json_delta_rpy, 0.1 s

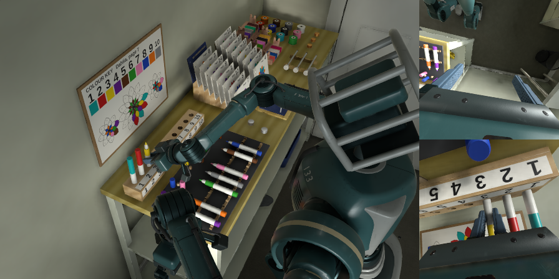R 643 -15 78, 82 0 -57, 0 100 1, 17. L 295 342 259, 0 0 -100, 0 100 0, 110. Base. Camera 61 661 1022, 33 -63 -70, -88 -47 0

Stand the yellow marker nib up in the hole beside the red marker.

{"right": {"position": {"x": 0.1, "y": 0.1, "z": -1.0}, "grip": 0.25}}
